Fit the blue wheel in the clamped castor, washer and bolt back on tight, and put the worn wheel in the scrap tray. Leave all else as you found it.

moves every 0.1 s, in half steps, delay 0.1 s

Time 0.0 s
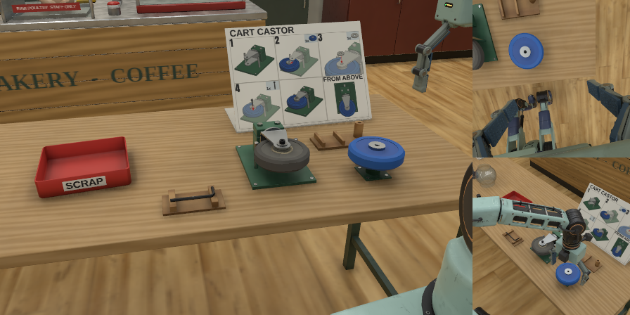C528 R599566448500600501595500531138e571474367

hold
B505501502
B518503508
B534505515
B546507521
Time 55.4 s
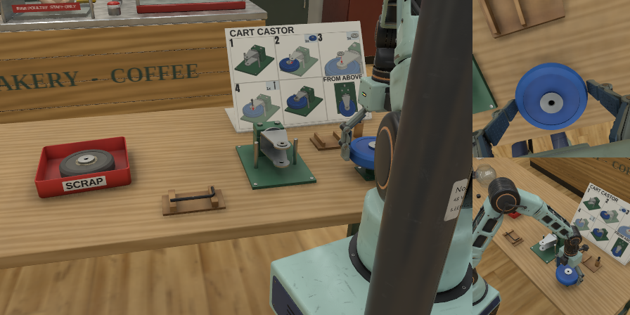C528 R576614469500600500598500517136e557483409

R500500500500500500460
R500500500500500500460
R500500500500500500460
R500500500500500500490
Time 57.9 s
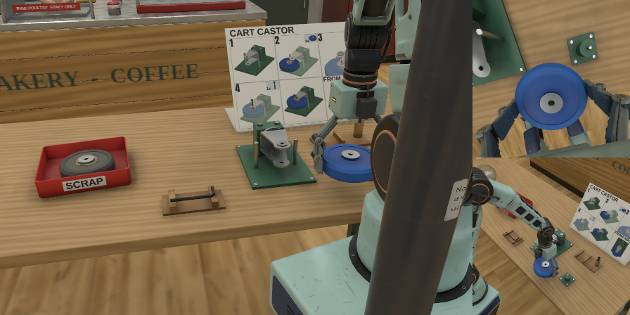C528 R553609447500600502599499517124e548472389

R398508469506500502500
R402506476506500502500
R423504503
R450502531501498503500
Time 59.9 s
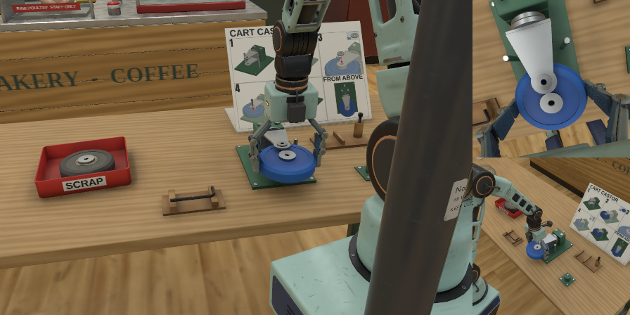C528 R522612454499600506598500517124e537476395

R496496520492500499500
R496496531490500498500
R494498534
R494498530
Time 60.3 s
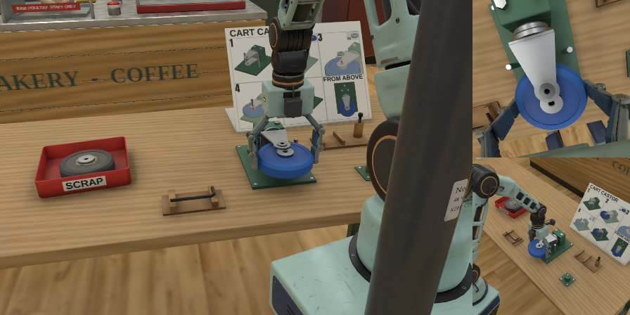C528 R522612459501600500598499517124e536478399

R496498520
R497498512
R500498506500500500500
hold
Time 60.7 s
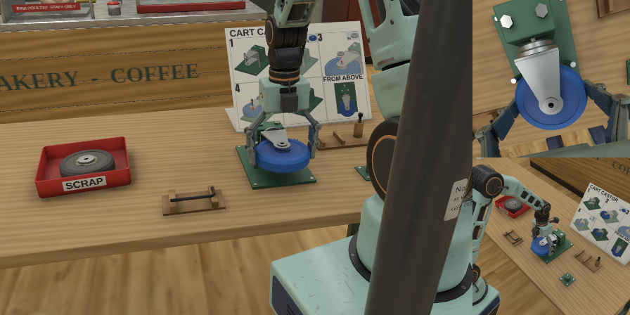C528 R521612463501600500598499517124e535480402

hold
R500500500500500500515
hold
hold
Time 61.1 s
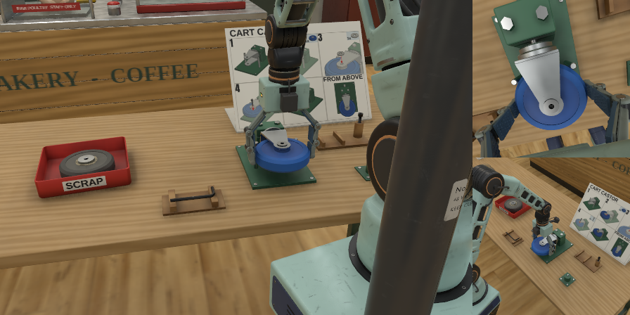C528 R521612464501600500598499517126e535481403

hold
R500494500
R500458500
R503424503500498500493
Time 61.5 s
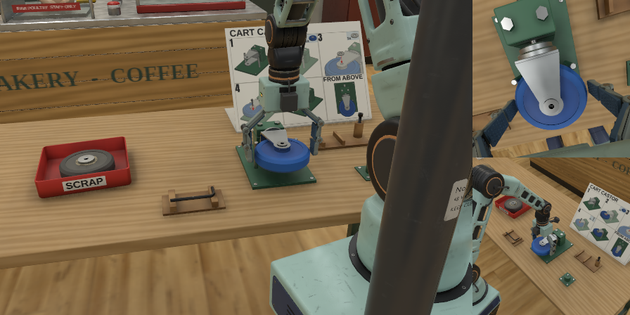C528 R521611464501600499598499517138e535480403

R520428519500488500500
R545454538500478500483
R565476557497468501500
R576488568497460501486
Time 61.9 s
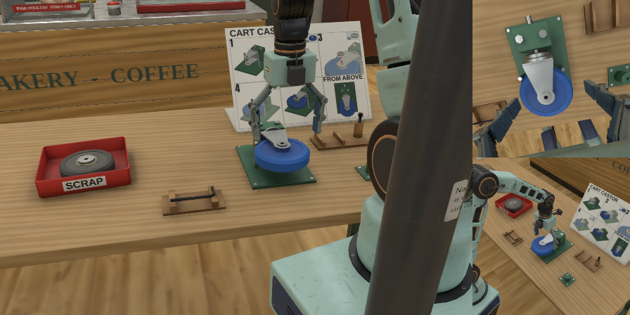C528 R525598468501600500597499526124e539477398

R580496572500458500500
R580498572500458500473
R580498572500458500500
R580502572500460500462
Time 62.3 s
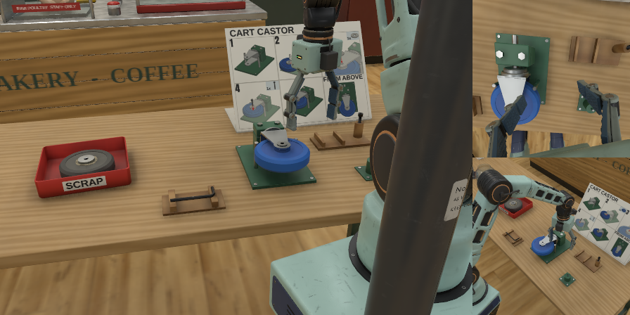C528 R542595483500600499584500554105e546482408

R580502572502458501500
R579504572503458499466
R579504572503460499500
R579504572502460501464
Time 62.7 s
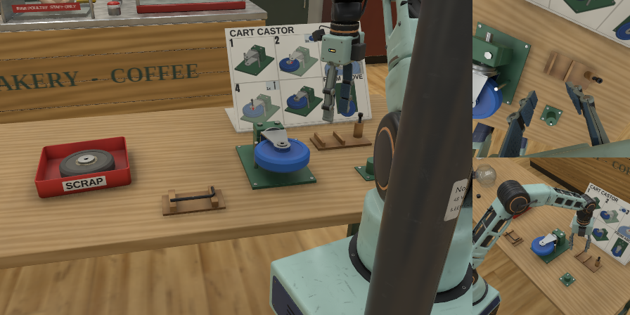C528 R560596498500600499564501577060e555491419

R580504572500458500500
R574504567500460500500
R546502541502476501500
R516500513503492499500
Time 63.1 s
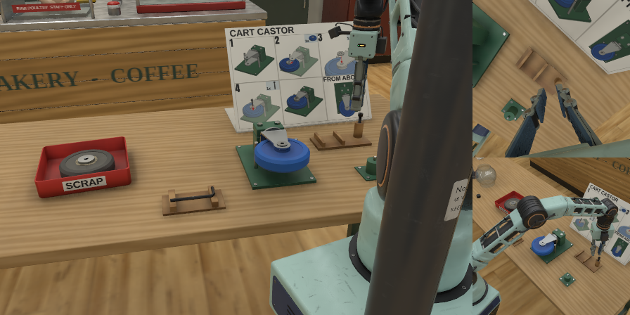C528 R577596514500600499537502593024e565506430

hold
R497500501
R499502502502500501497
R499514502
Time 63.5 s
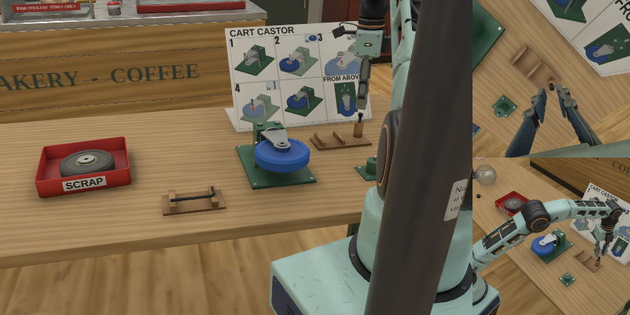C528 R579596515500600499534501594024e566508431

R499530502501502498500
R499534502
R499528502
R501516498
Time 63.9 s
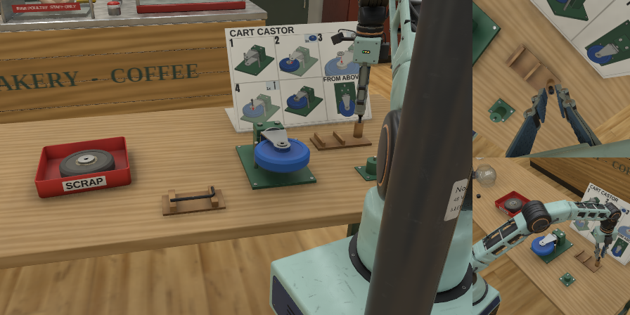C528 R579601516500600500535500594021e566509432

hold
hold
R500500500500500500479
hold
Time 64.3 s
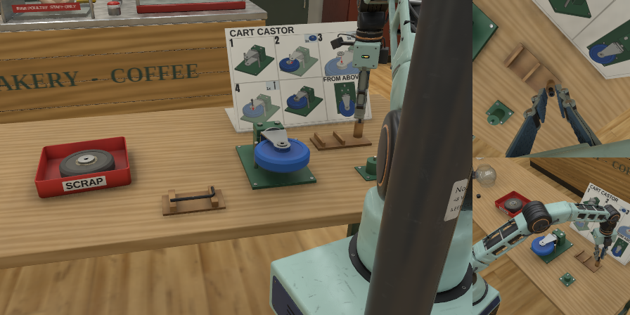C528 R579603516501600500535500594021e566510432

hold
hold
hold
hold
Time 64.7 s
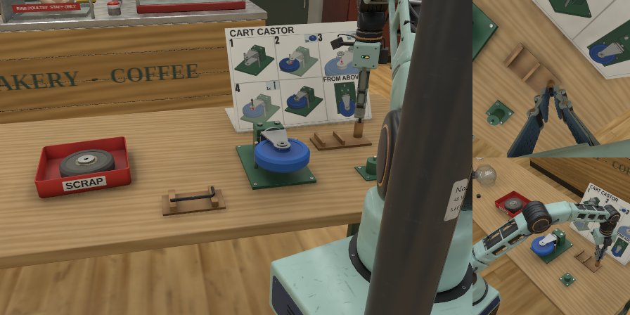C528 R579604516501600500535500594012e566510432

R500498500500500500515
R500498500500500500508
hold
hold
R500500500500514500500
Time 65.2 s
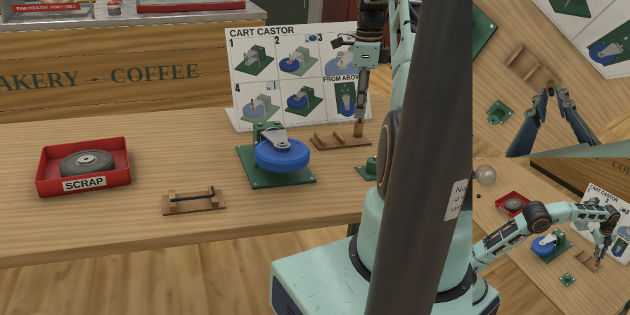C528 R579603516501600500535500594020e566510432

R500500500502542501500
R499500502502562501500
R499500502500570500500
R500502500500554500500
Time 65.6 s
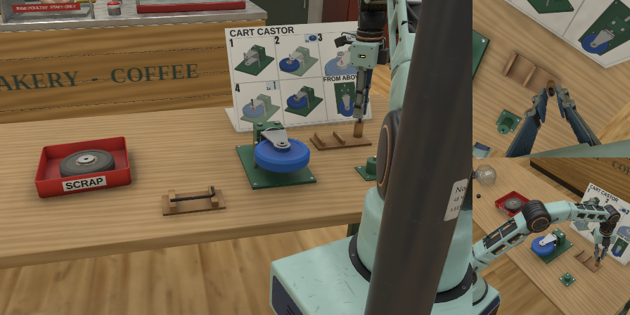C528 R579603516500600501559499581020e565509432

R501500498500526500500
R500498500
hold
R500502500500500500480
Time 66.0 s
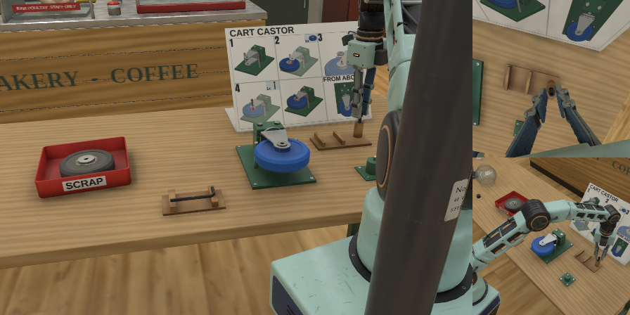C528 R579603516500600500577500564020e563510433

hold
hold
hold
hold
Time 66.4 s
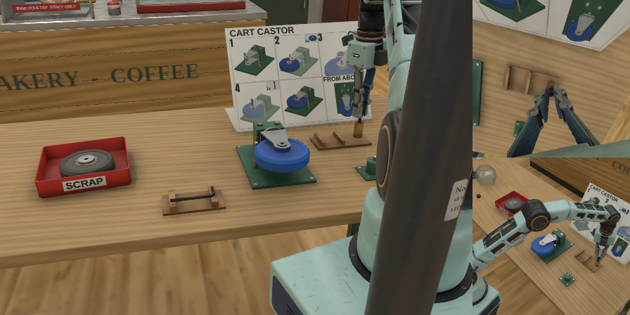C528 R579604516500600500577500564013e563510433

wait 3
R500500500500500500515
R500500500500500500508
hold
hold
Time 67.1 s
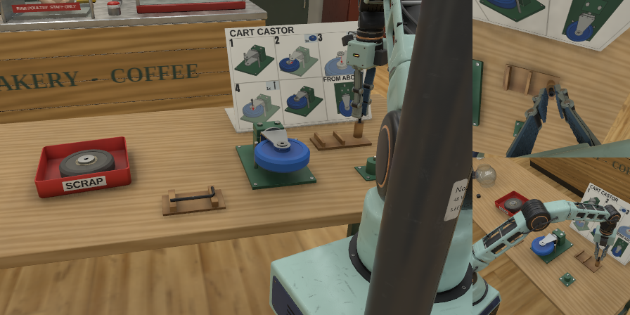C528 R579603516500600500577500564020e563510433

R500500500500514500500
R500500500500542500500
R500500500501548498480
R500500500501526498500
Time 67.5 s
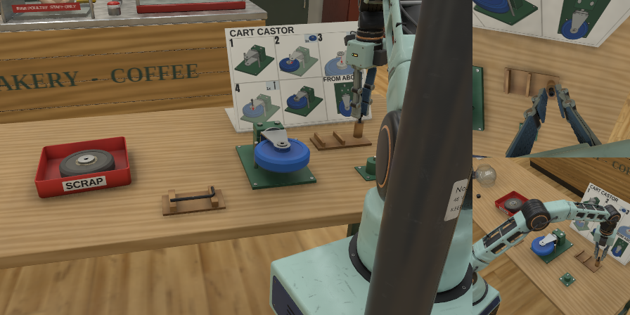C528 R579603516500600500585500553020e562510433

hold
hold
hold
hold
R500500500500500500514
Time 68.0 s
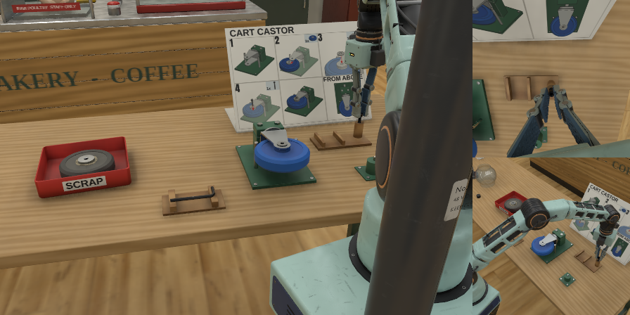C528 R579604516501600500591499542012e561510433

R500500500500500500508
hold
hold
R500500500500516500500
